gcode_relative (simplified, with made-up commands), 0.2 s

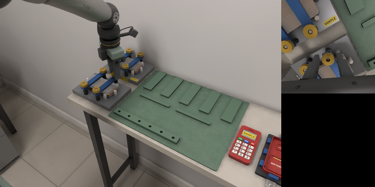R 616 21 923, 0 0 -100, -42 -91 0, 36. Base. Camera 98 -479 1439, 60 45 -66, 57 -82 -4

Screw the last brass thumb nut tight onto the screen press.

G91 G1 X0.2 Y0.3 Z0.2 A0.0 B-0.1 C25.9 S36.1
